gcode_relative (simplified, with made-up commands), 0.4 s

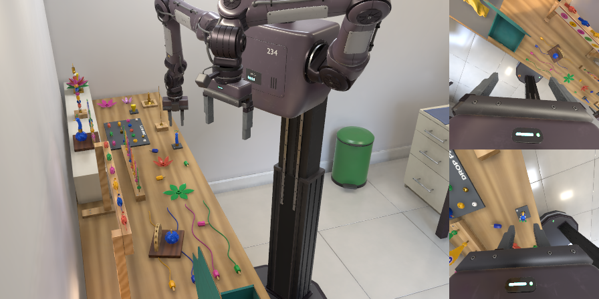R -39 -616 124, 0 1 -100, -74 67 0, 40. L 451 145 560, 0 0 -100, 0 -100 0, 110. Base. Camera 1202 837 1083, -63 -59 -50, -68 73 0

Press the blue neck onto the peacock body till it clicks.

T1 G91 G1 X0.0 Y-0.6 Z-11.2
T2 G91 G1 X0.5 Y0.0 Z-0.2
